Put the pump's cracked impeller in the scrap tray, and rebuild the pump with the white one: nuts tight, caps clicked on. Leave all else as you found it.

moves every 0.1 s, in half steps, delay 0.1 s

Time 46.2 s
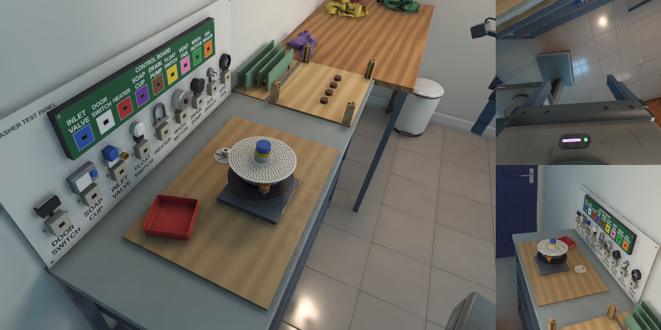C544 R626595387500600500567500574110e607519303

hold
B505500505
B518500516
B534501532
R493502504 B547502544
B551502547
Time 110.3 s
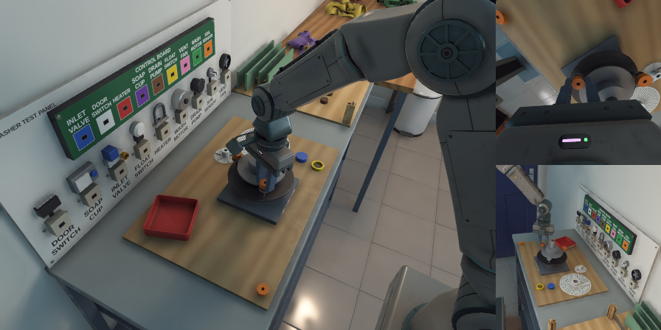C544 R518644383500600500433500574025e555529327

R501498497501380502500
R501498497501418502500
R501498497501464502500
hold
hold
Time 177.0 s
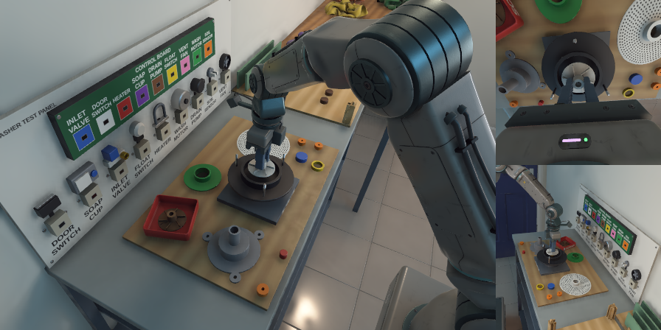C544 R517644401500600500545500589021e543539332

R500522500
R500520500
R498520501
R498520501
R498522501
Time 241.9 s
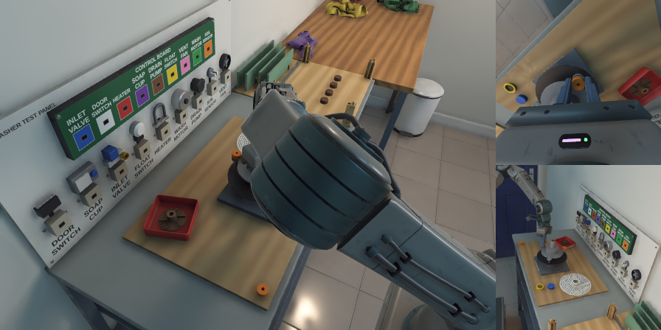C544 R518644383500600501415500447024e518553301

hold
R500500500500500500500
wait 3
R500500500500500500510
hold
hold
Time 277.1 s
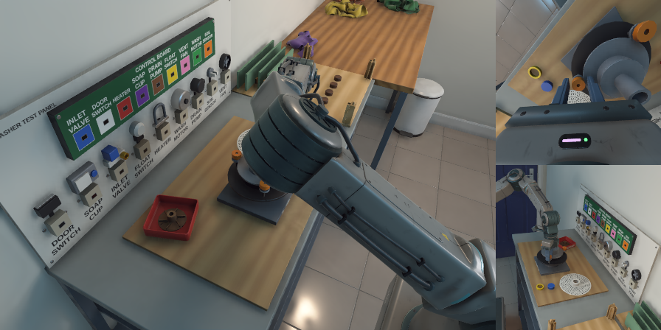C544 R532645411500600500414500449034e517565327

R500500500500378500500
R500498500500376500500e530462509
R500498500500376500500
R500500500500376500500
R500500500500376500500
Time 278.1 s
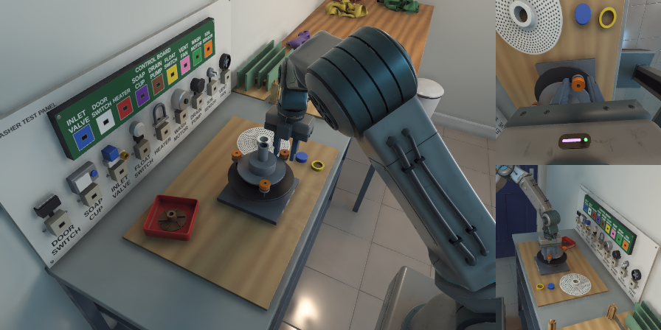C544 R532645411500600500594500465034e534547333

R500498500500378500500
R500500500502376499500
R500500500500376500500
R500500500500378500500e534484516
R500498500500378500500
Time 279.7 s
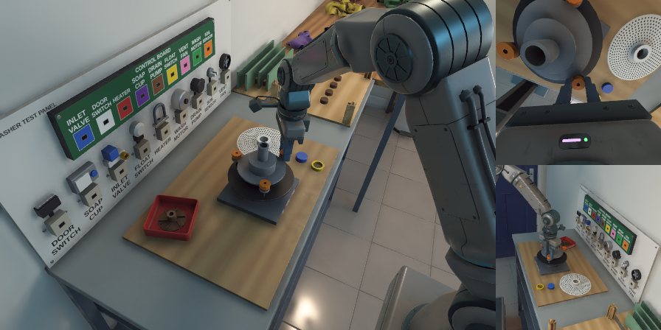C544 R532645411500600500498500600025e552538340

R501500502500622500500
R501502502500624500500
R499502503500624500500e457520482
R501502502500624500500
R501502502500624500500
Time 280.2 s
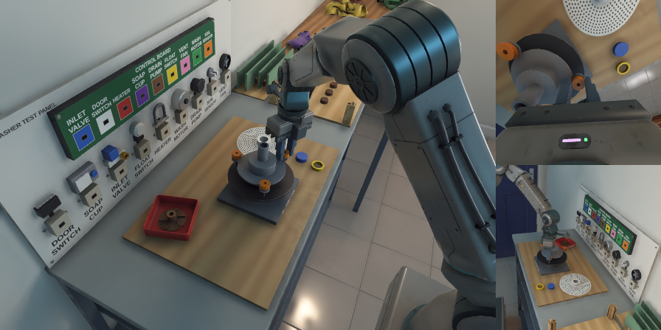C544 R532645411500600500588500548025e543542336

R501502502500624500500
R501502502498624501500e458528487
R501502502498624501500
R501502502500624500500
R501502502500624500500
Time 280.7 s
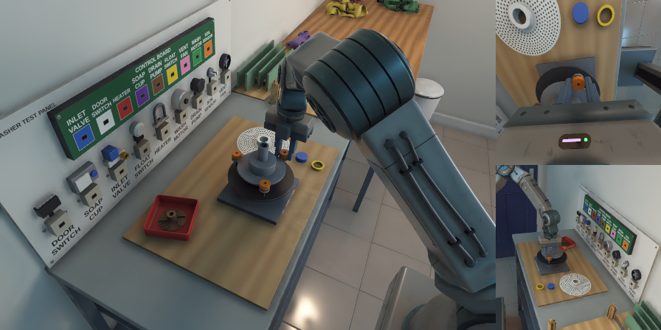C544 R531645411500600500581500441025e532548332

R503502501500624500500e459538488
R503502501500624500500
R503502501500624500500
R503502501500624500500e466542491
R503502501500624500500
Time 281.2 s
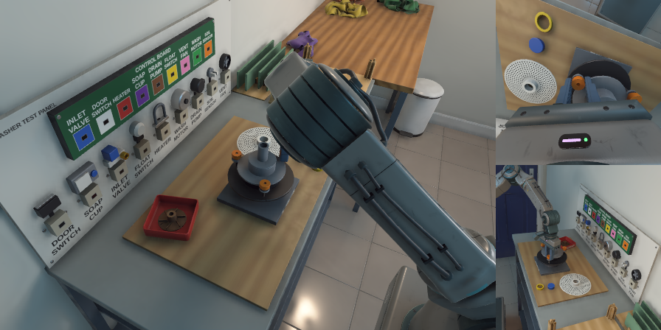C544 R531645411500600500482500402025e523557329

R504502499498624501500
R504502499498620501500e472540497
R502502499498582501500
R502502499499536498500
hold
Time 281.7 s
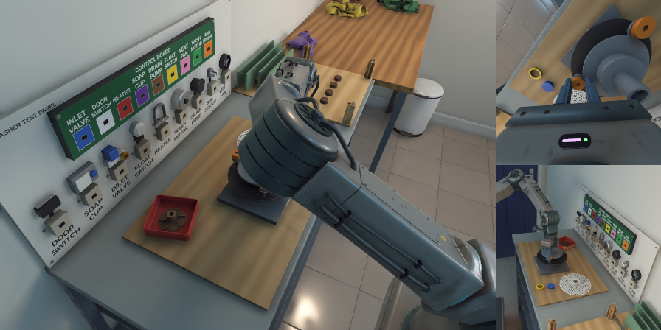C544 R531645411500600501407500463025e515566327

hold
R502502499500500500510
hold
hold
hold
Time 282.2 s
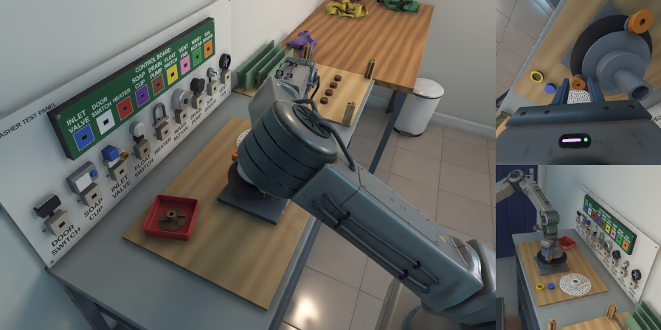C544 R532645411500600501406500467035e515567327

R500500500499496498500
R500500500499458498500
R500500500500412500500
R501498502500384500500e526464507
R503498501500378500500
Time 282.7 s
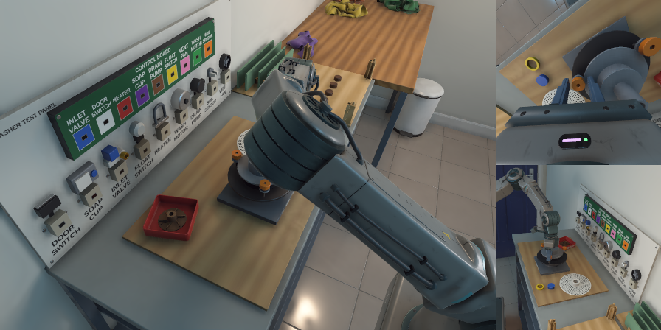C544 R532646411500600500427500432035e517564327

R500500500500376500500
R500500500500376500500e533464510
R500500500500378500500
R500500500500378500500
R500498500500376500500e535466513
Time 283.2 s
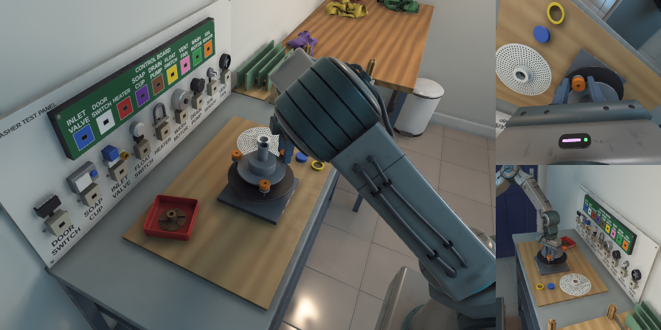C544 R532646411500600500530500405035e526554330

R500498500500376500500
R500500500500376500500
R500500500500378500500e538474514
R500498500500378500500
R500498500500376500500
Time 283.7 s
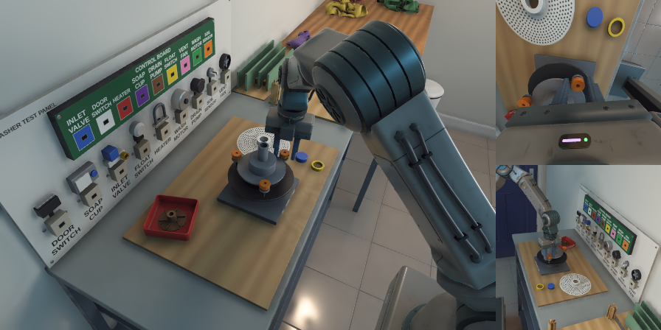C544 R532646411500600500599500486035e536546333

R501498502500376500500
R502500499500378500500e533484514
R500500500502378499500
R499500498502376499500
R500500500500376500500
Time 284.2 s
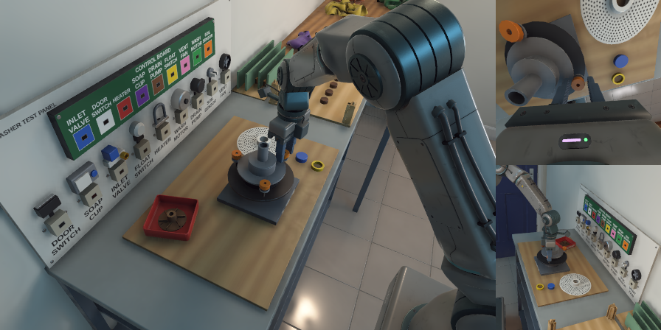C544 R532646411500600500555500583035e545540338

R500500500500380500500
R500500500500418500500
R500498500500466500465
hold
R500500500500500500500
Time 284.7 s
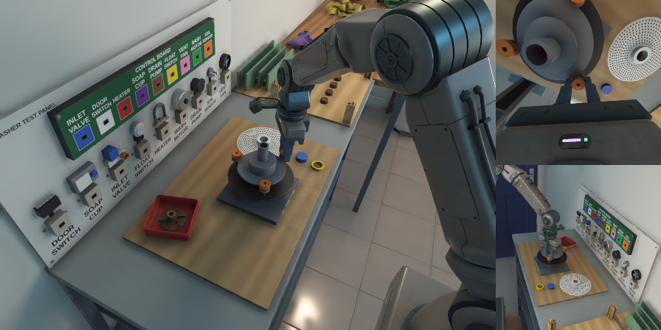C544 R532646411500600500487500599025e553538341

hold
R500500500500504500500
R500500500500540500500e483506492
R500500500500588500500
R500500500500616500500
R498500501500622500500
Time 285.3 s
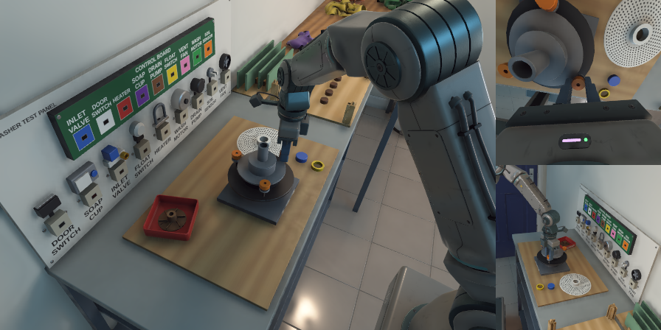C544 R532646411500600500528500596024e550539339

R499500503500624500500e459518484
R499500503500624500500
R499500503500624500500
R501500502500624500500
R501500502500624500500e459526484
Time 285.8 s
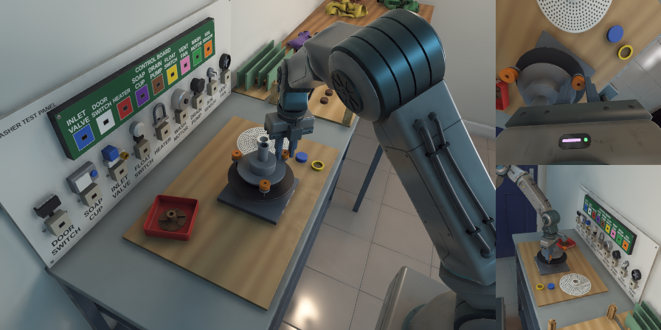C544 R532646411500600500599500516024e540543335

R501502502500624500500
R501502502500624500500
R501502502501622502500e461532487
R501502502500622500500
R503502501500624500500
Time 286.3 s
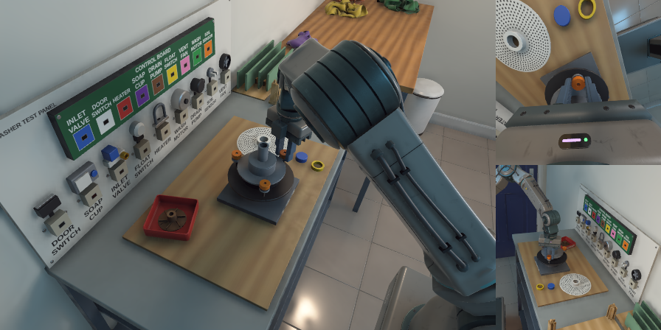C544 R531646411500600500557500418024e530550331

R503502501500624500500e462536489
R503502501500624500500
R503502501500624500500
R503502501500624500500e468542492
R504502499500624500500
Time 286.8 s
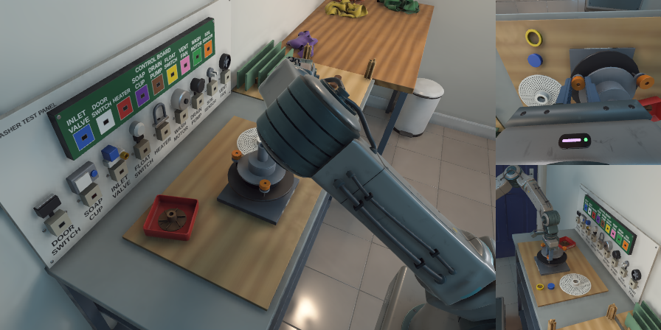C544 R531646411500600500451500413024e521559328

R504502499499620498500
R502502499499584498500
R502502499500538500500e487518499
hold
hold
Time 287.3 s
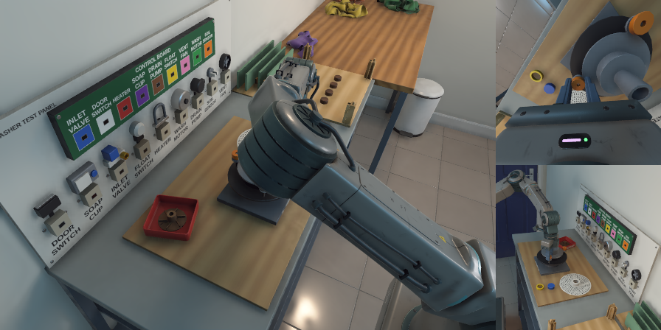C544 R532645411500600500406500466024e515567327

hold
hold
R502502499499502498511
hold
hold
hold
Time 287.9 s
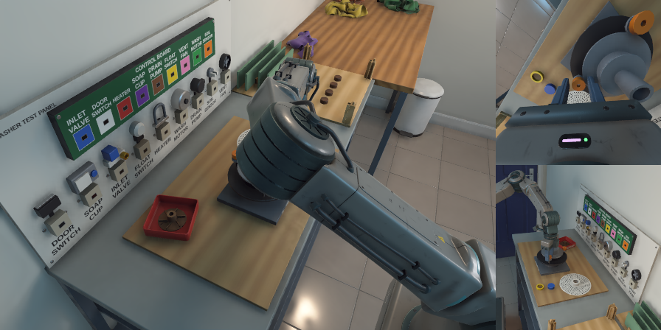C544 R532646411500600500406500467035e515567327

R500496500500484500500
R500484500500444500500
R500470500500410500500
R501456502500394500500
R496448501500392500500e536448496
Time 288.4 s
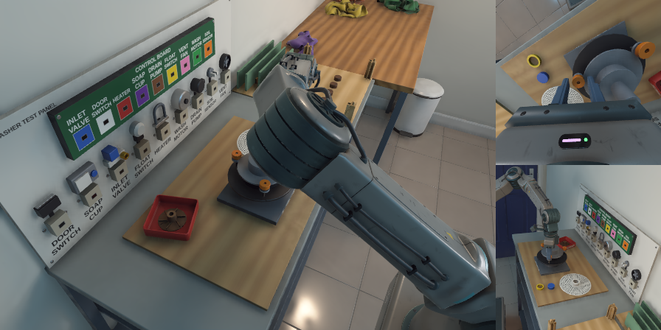C544 R532642411500600500430500429035e518562327

R483436499500394500500e535450492
R472434497500394500500e537454490
R466444499500394500500e534460494
R458464498500394500500e528470499
R441484498500392500500e518482502
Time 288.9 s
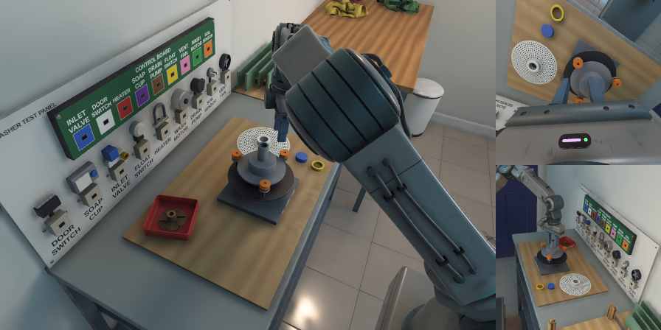C544 R526627411500600500520500402035e527549325

R427498495500392500500e509494506
R422502494500394500500e504500509
R427506495500394500500e503504512
R443518497500394500500e504504517
R457536497500394500500e503506519
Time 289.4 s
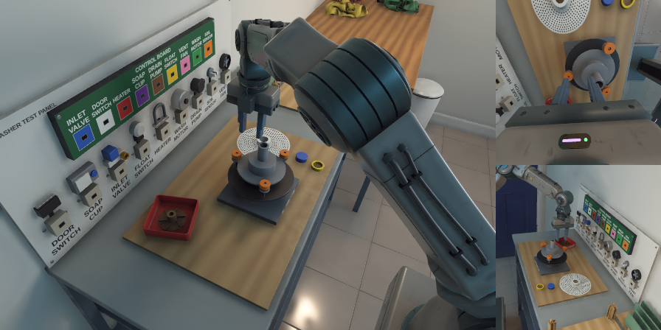C544 R507627410500600500593500462035e530547327

R466556499500394500500e500510522
R473564499500394500500e499514524
R484560498500394500500e506508524
R497548499500394500500e514502525
R500536500501392502500e517496522
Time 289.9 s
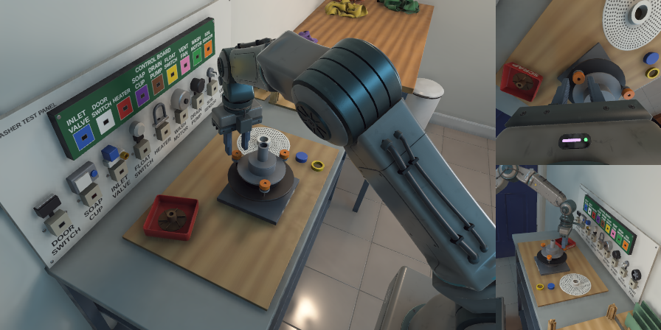C544 R500641409501600500583499555035e531550333

R500524500500408500500
R500512500500450500500
hold
R500500500500498500500
hold
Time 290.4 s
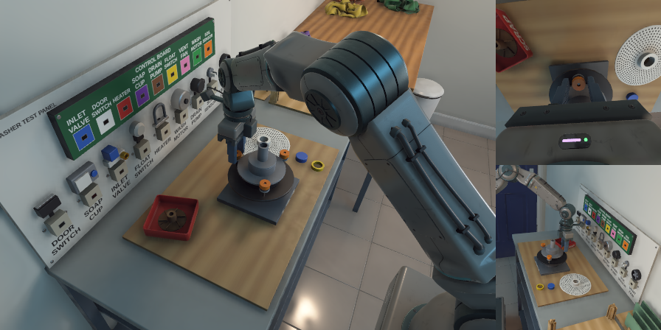C544 R500645409500600500545500589035e533549337

hold
R503500501500502500497
hold
R500500500500500500468
hold
hold
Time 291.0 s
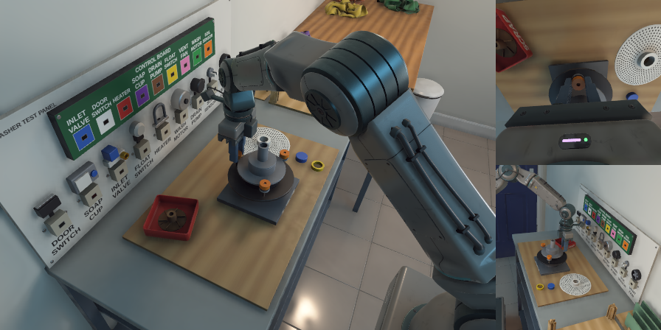C544 R501645409500600500545500589025e534549337

hold
R500500500500512500500
R500500500500538500500
R500500500500562500500
R500500500500574500500
R500500500500564500500
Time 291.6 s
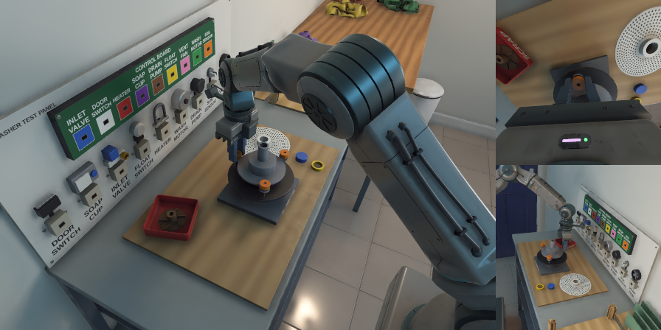C544 R501645409500600500565500576025e532550336

R500500500500536500500
hold
R500500500500504500500
hold
hold
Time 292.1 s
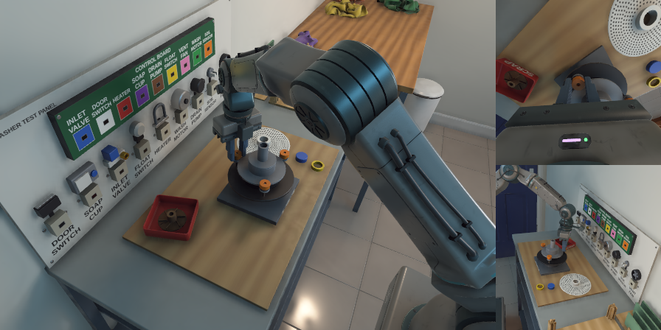C544 R501645410500600500584500554024e530551334

R500500500500502500511
hold
hold
hold
R500492500500496500500
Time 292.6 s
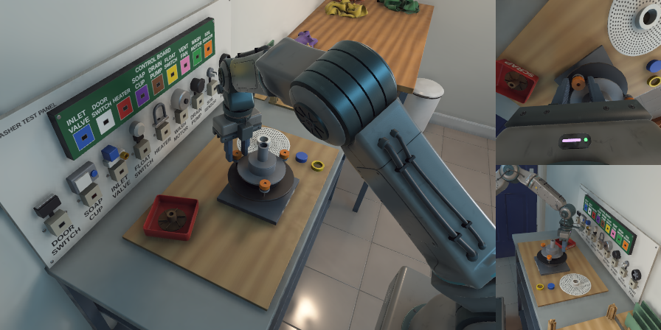C544 R500645410500600500585500553035e530551334

R500474500500488500500
R504462507500482500505
R513466523500480500500
R522484545500478500507e510508530
R532506567500478500500e507526548
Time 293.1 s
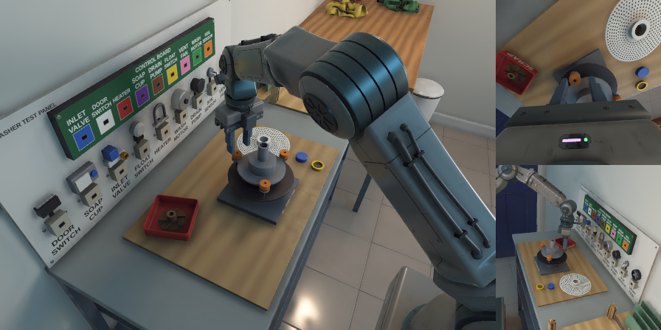C544 R502639413500600500577500564044e533549335

R539524582500480500506
R542536587500480500500
R541544585500478500504
R539548582500478500500
R539548582501480502505
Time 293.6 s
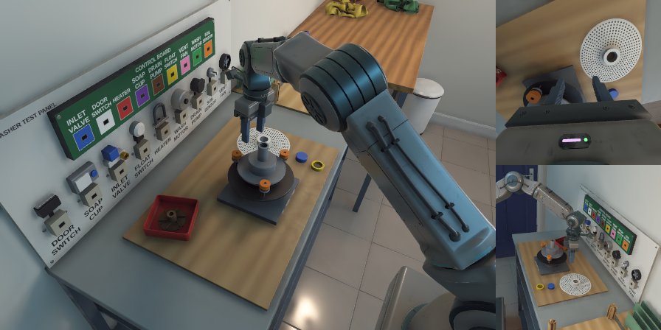C544 R512647434501600500563500578054e536559352

R541550581501480502500
R537550571501480502500
R526550555500478500500
R516542535502482499500
R507526514
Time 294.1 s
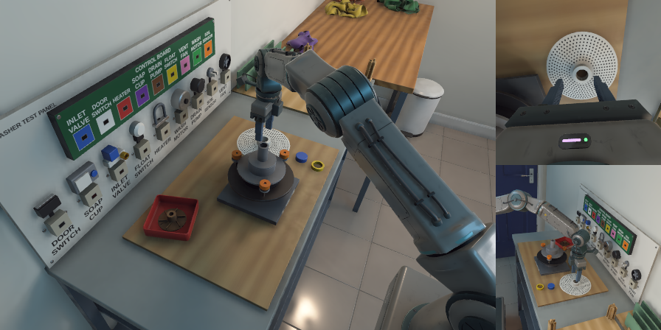C544 R521660452500600499547501588059e543576369

R502512503
hold
hold
hold
hold
hold
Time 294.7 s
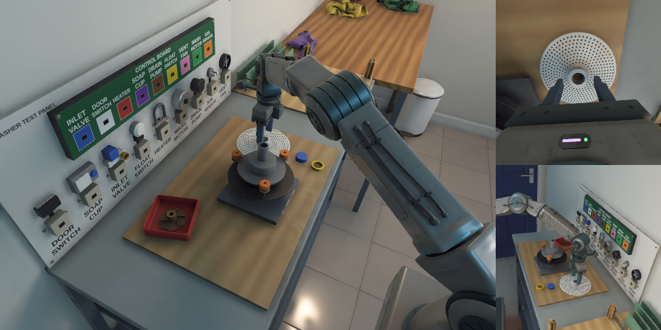C544 R522662453500600500545500589059e544579371

R500512500
R500524500
R500530500
R500528500
R500518500
hold
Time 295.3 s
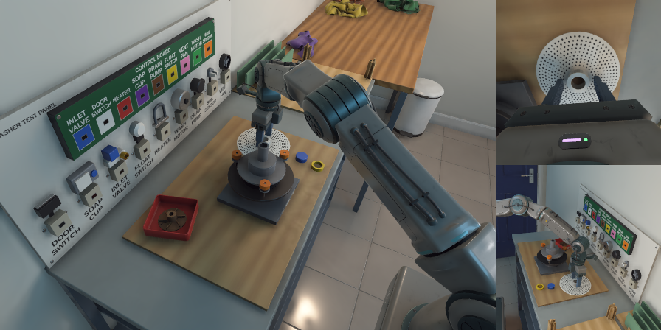C544 R522668453500600500545500589059e543582372

hold
R499498498500498500460
R499500498500498500460
R500500500500500500460
R502500499500500500490
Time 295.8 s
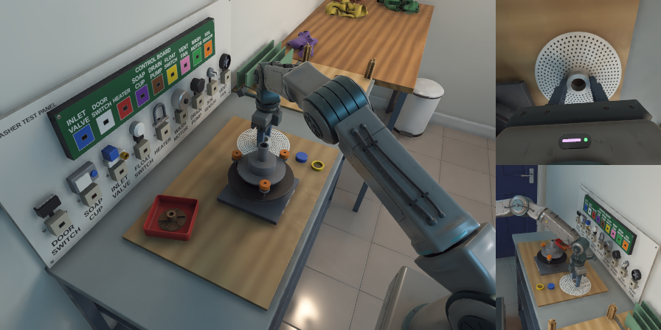C544 R521669453500600500545500590043e543582372

R502500499500500500490
R500500500500500500490
hold
hold
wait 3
R500492500
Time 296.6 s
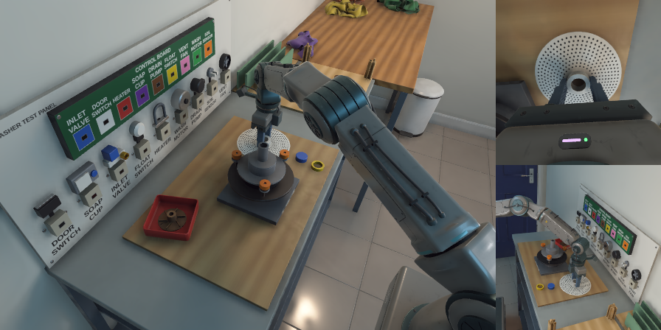C544 R522669453500600500545500589043e543582372

R501480497e496490493
R500452488e492470484
R497428478
R495408463
R496402450
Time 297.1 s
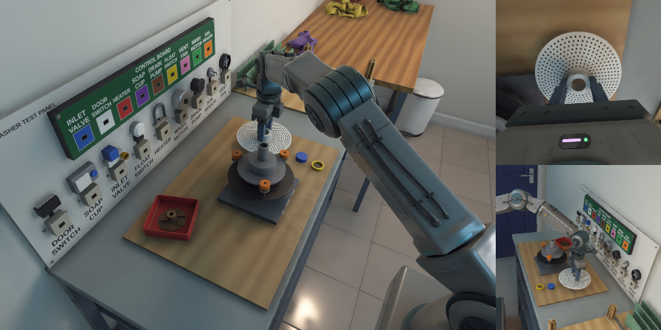C544 R521657450500600500545500589043e542576369

R493400442
R496402438
R494406435
R493412431
R491428417
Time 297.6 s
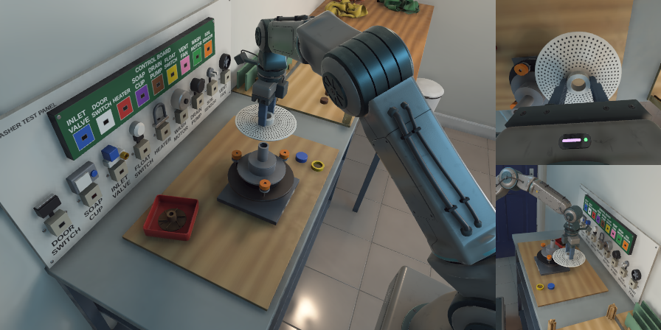C544 R520632434500600501545499589043e543554353

R493446405e509434415
R491466394e510438412
R488484393
R490506408
R494520432
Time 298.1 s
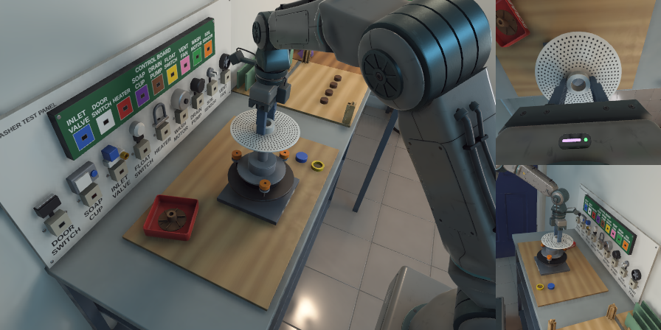C544 R517622408500600501545499589043e546536332

R496522464
R498514489
R500506500
hold
R500500500
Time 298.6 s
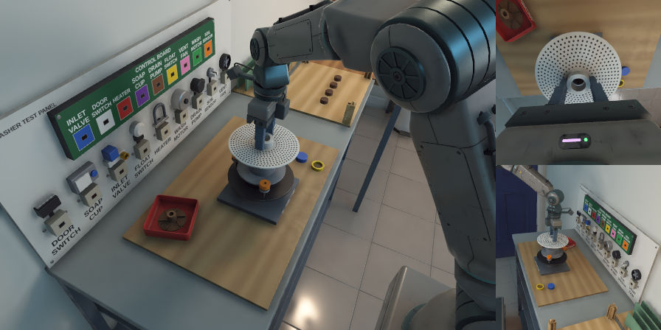C544 R517626401500600500545500589043e548533326

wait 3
R500500500
R500506500
R500510500
R500510500
R500510500
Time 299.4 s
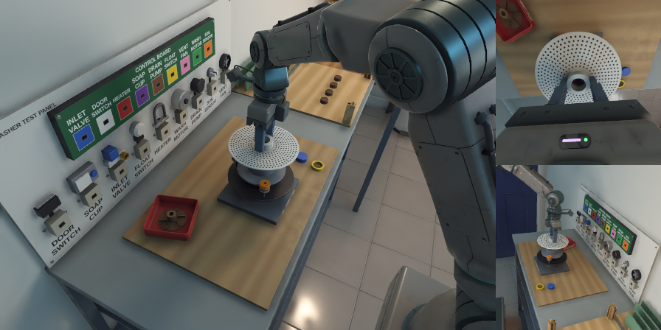C544 R516628401500600500545500589043e547534326

R500510500
R500510500
R500510500
R500512500
R500512500
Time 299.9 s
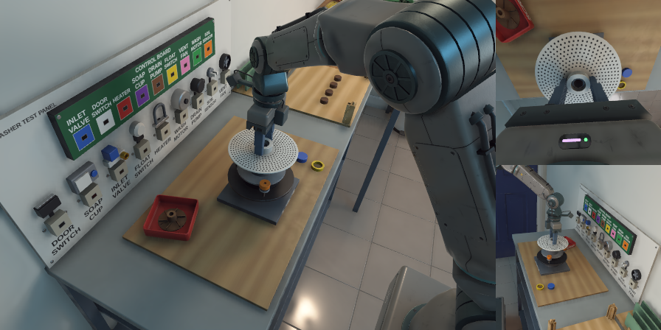C544 R516630402500600500545500589043e547535327

R500512500
R500510500
R500510500
R500510500
R500510500
